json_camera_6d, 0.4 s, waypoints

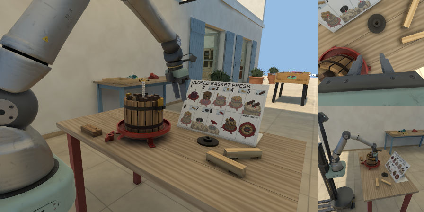R 93 -40 774, 21 92 32, 43 21 -88, 43. Base. Camera 361, 1 -97 -23
{"arm": {"position": [0.093, -0.040, 0.774], "rotation": [0.879, -0.320, 0.353, 0.429, 0.212, -0.878], "gripper": 0.043}, "base": [0.000, 0.000, 0.000]}

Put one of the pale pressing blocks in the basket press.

{"arm": {"position": [0.211, 0.051, 0.722], "rotation": [0.947, -0.285, 0.146, 0.214, 0.223, -0.951], "gripper": 0.043}, "base": [0.000, 0.000, 0.000]}
